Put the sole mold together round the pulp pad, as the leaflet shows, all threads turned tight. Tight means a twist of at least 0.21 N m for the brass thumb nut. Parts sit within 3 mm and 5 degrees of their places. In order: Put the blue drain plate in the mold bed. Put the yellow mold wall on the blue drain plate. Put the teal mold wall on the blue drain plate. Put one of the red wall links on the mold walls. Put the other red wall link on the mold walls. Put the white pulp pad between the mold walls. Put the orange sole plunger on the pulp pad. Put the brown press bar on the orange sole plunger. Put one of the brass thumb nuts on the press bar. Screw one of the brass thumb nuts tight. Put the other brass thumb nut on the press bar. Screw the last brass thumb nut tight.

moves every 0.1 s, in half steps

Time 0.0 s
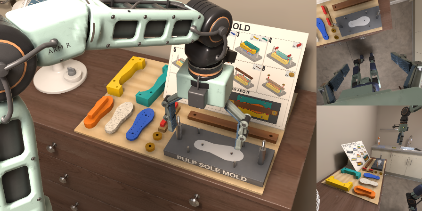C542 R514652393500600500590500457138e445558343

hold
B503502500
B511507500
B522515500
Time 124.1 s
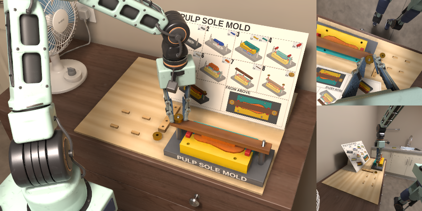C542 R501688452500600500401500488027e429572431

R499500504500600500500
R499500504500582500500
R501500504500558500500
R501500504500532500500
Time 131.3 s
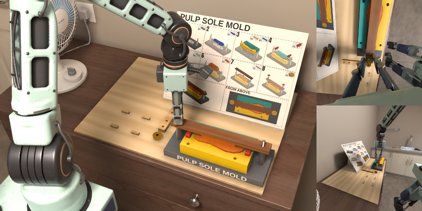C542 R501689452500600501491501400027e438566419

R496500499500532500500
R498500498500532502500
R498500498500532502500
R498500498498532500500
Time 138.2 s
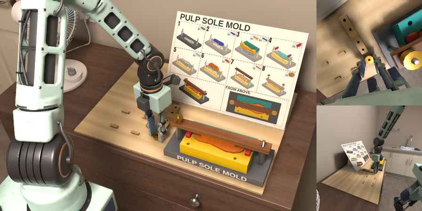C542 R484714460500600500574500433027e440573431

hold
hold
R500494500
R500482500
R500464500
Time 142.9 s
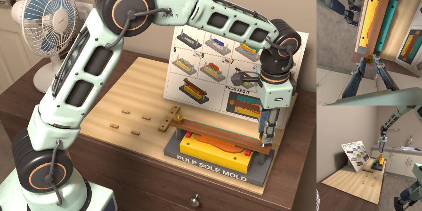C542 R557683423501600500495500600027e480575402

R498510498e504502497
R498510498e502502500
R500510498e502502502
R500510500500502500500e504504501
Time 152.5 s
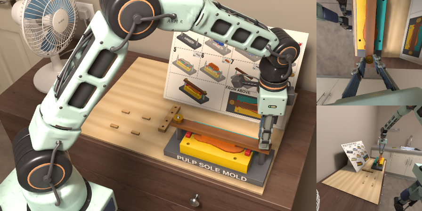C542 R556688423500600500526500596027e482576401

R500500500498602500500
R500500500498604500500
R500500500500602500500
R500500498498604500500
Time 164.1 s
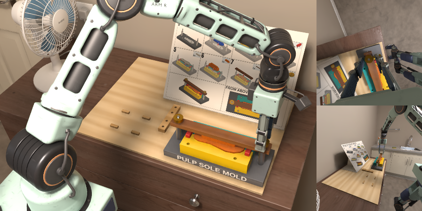C542 R556688423500600500461500408041e475584426

R500498500500396500500
R500500500500396502500
R500500500500396502500
R500500500500396500500e506490475
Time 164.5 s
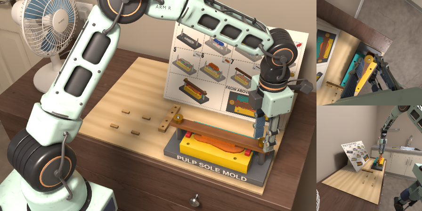C542 R556688423500600500537500407041e476581419

R500500500502396500500
R498500500500396500500
R500500498500394500500
R500500500500396500500
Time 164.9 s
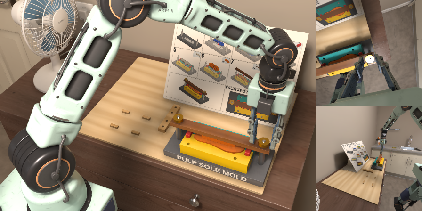C542 R556688423500600500592500460041e478578414

R500500500500396500500
R500498500500396500500e506494479
R500500500500394500500
R500500500500396500500
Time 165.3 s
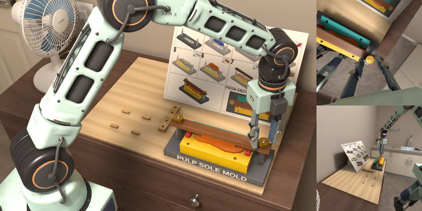C542 R556688423500600499593500537041e479577408

R500500500500396502500
R500500500500398502500
R500500500502396500500
R500500500502394500500
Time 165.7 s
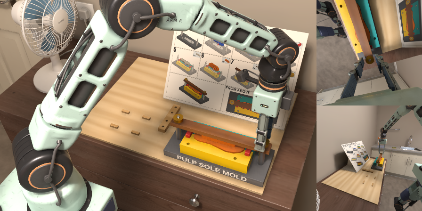C542 R556688423500600500540500591041e481576402

R500500500500400500500
R500500500500418500500
R500500500500440500500
R500500500500468500500
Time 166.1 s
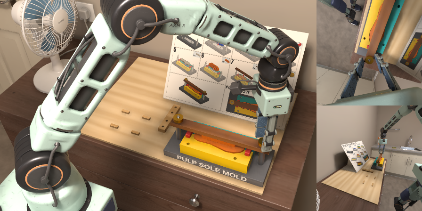C542 R556688423500600499487501599041e483576398

hold
hold
hold
R500500500500522500478
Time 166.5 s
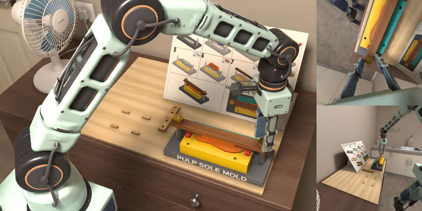C542 R556688423500600499487501599041e483576397

R500500500500546500500
R500500500500574500500
R500500498500594500500
R500500498500602500500
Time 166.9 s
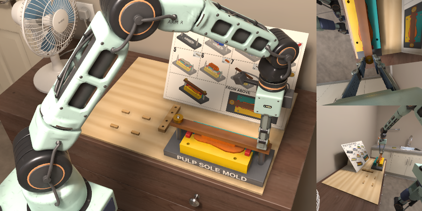C542 R556688423500600500545500589027e482576401

R500500498500602500500
R499500496500604500500
R499500496500606500500
R499500496498604500500
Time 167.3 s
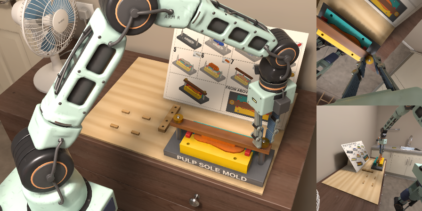C542 R556688423500600501595500532027e480577405

R497500494498604500500
R497500494498604500500e489506532
R495500495498604500500
R495500495498604502500
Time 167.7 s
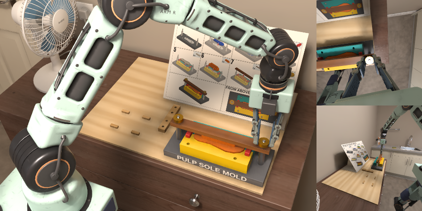C542 R557688423501600501590499457027e478578411

R495500495498606502500
R493500495498604502500
R493500495498604502500
R493500495498606502500
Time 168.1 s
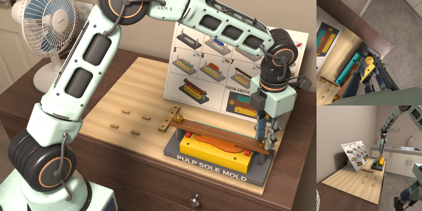C542 R557689423501600500543500410027e477580417

R491500497498604502500
R491500497500604502500e492516536
R492500499500604502500
R492500499500604502500
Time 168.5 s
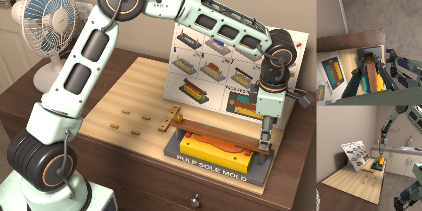C542 R557689422501600500458501409027e475583424

R492500499500606502500
R492500501500604502500
R494500501500602502500
R494500503500604502500
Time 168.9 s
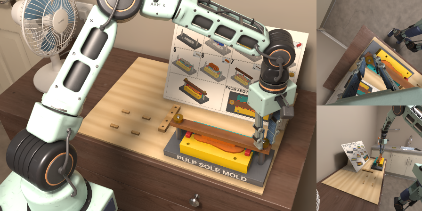C542 R557689422501600500406501465027e474586430

R494500503500604502500e496526533
R496500503500606502500
R496500503500604502500
R498498502500604502500
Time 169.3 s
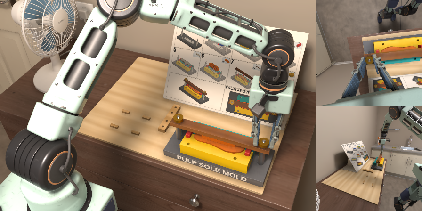C542 R556689422500600500409501541027e473591436

R499498504500600500500e497528529
R500498502500582500500
R500498502500560500500
R500498502500534500500
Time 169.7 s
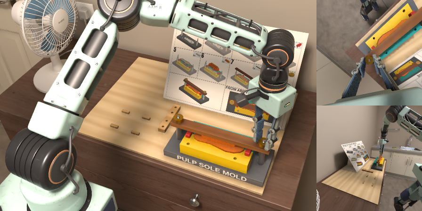C542 R556689422500600500444500583027e472596441

hold
hold
R500498502500476500514
R500498502500450500500
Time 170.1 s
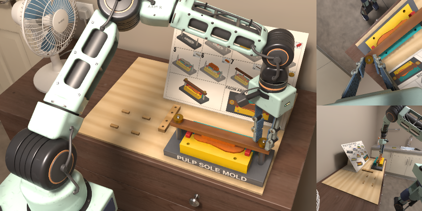C542 R556689423500600500440500580029e472596441

R500500500500422500500
R502502498500402500500e502478477
R500500498502394500500
R500500500500392500500
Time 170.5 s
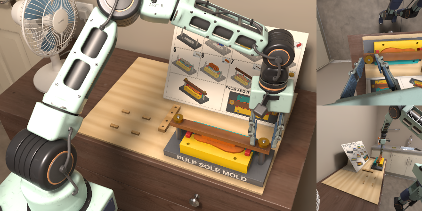C542 R556689423500600500401500516041e473591436

R500500498500390500500
R500500500500390500500e505478473
R500500500500392500500
R498500500500392500500
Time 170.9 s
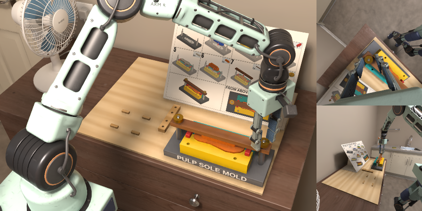C542 R556689423500600499421500439041e474586430

R500500500500390500500
R500500500500390500500
R500498500500392500500e507488472
R500498500500392502500
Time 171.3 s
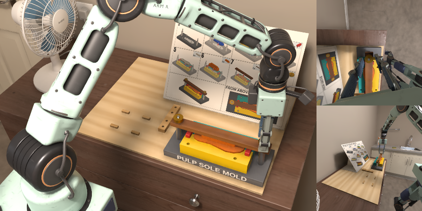C542 R556689423500600500481500402041e475582423

R500500500500392502500
R500500500500394500500
R500500500502392500500
R498500500502390500500
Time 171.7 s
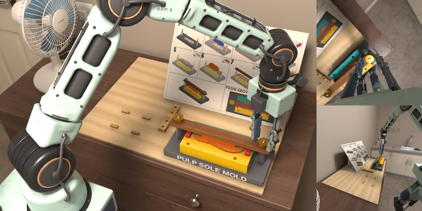C542 R556689423500600500566500425041e477579416

R500500500500390500500
R500500500500392500500
R500500500500392500500e506494479
R500500498500392500500
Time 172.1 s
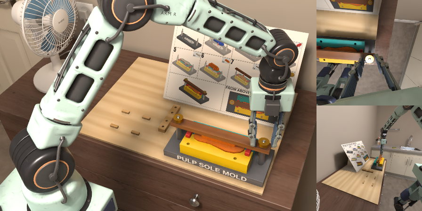C542 R556689422500600500600500497041e479578410

R498500502500392500500
R500500500500396500500
R500500500500414500500
R500500500500440500500
